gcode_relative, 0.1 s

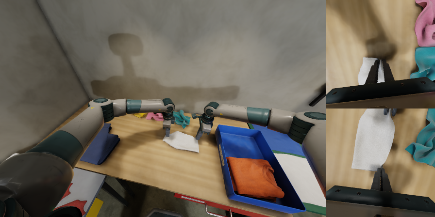R 620 -152 20, -5 11 -99, 100 0 -5, 3. L 621 59 15, -4 -4 -100, 100 0 -4, 16. Base. Camera 140 13 676, 75 13 -65, 16 -99 0

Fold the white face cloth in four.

T1 G91 G1 X0.0 Y0.0 Z0.0 A0.0 B0.0 C0.0 S5.2
T2 G91 G1 X-1.1 Y-0.1 Z0.1 A0.1 B-0.2 C0.0 S10.9
